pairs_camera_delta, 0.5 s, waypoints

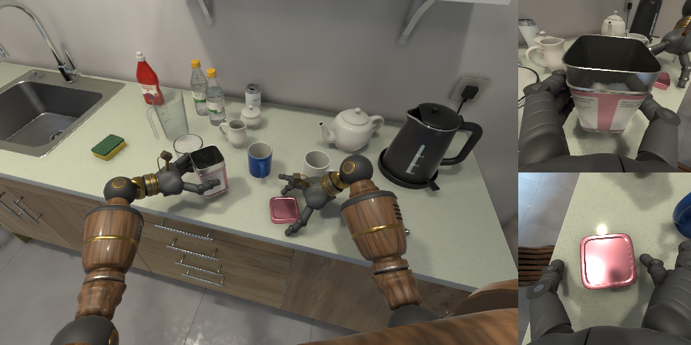R 82 106 785, -65 47 60, -3 -80 60, 116, tips 0 -73 144, 23 101 130, 0 61 147, -23 98 133. L -151 -2 791, 84 -22 49, 50 64 -58, 74, tips 0 49 145, 23 -43 146, 0 -43 146, -23 -43 146. Camera 679, 0 -67 -75

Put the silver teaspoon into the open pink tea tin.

R: position x=+38 y=-5 z=-45 rotation rx=-0.2 ry=+6.0 rz=-4.0 grip=-33 thumb thumb_x=+0 thumb_y=+18 thumb_z=+2 index index_x=+0 index_y=+1 index_z=-1 middle middle_x=+0 middle_y=-17 middle_z=+0 ring ring_x=+0 ring_y=+5 ring_z=-4 | L: position x=+0 y=+0 z=-1 grip=-15 thumb thumb_x=+0 thumb_y=-35 thumb_z=-6 index index_x=+0 index_y=+20 index_z=-3 middle middle_x=+0 middle_y=+20 middle_z=-3 ring ring_x=+0 ring_y=+20 ring_z=-3
